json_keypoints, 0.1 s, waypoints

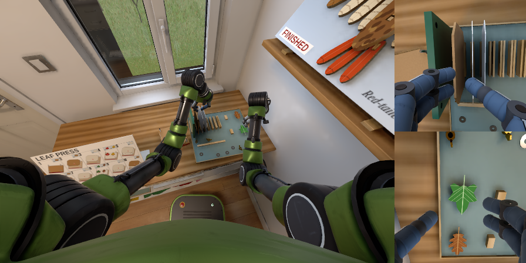R 581 -332 920, 2 7 -100, -35 93 6, 54, tips 0 -36 145, 12 35 147, -12 35 146. L 611 -9 1017, 17 17 -97, 9 -98 -16, 12, tips 0 15 145, 12 -14 147, -12 -14 147. Base. Head 1 59. Camera 103 -1 1598, 52 1 -85, 1 -100 0
{"right": {"points": [578.6, -339.9, 1040.2, 594.4, -366.3, 918.4, 568.1, -297.0, 922.6], "thumb": [0.0, -36.3, 145.3], "index": [11.5, 35.0, 146.6], "middle": [-11.5, 35.1, 146.4]}, "left": {"points": [591.3, -29.9, 1133.1, 612.7, -24.9, 1014.1, 609.9, 6.4, 1019.2], "thumb": [0.0, 14.8, 145.4], "index": [11.5, -14.2, 146.5], "middle": [-11.5, -14.2, 146.7]}, "base": [0.0, 0.0, 0.000], "head": [0.009, 1.022]}

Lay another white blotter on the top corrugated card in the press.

{"right": {"points": [578.5, -339.5, 1039.9, 594.5, -366.0, 918.2, 568.1, -297.0, 922.2], "thumb": [0.0, -36.0, 145.3], "index": [11.5, 35.3, 146.7], "middle": [-11.5, 35.4, 146.4]}, "left": {"points": [634.3, -60.3, 1106.5, 635.3, -61.1, 985.5, 628.7, -30.2, 989.4], "thumb": [0.0, 14.0, 145.6], "index": [11.5, -14.3, 146.5]}, "head": [0.020, 1.021]}
